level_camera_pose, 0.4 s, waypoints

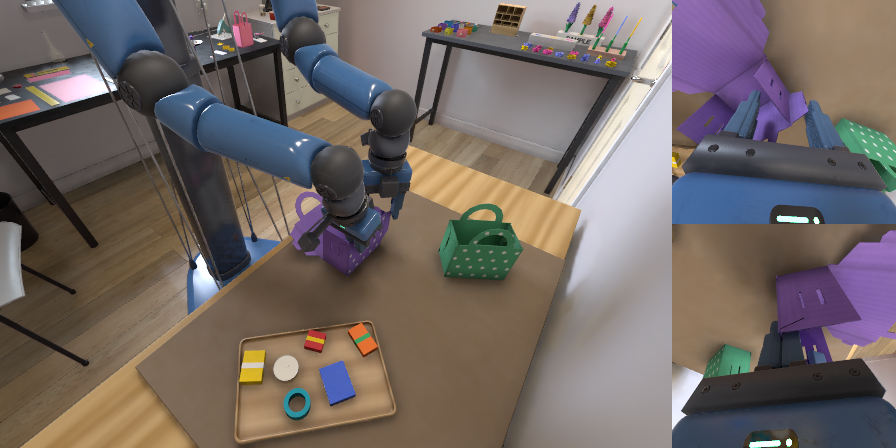R 55 466 429, 22 94 27, -77 0 64, 5. L 100 455 509, 0 100 0, 99 0 14, 60. Base. Camera 552, 1 69 72, 100 -2 0
R514616357522594527423500564005 L525614377500600500599500514060 B500500500

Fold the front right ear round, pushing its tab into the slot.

R514617357522594527423500564006 L524614378500600500591500541030
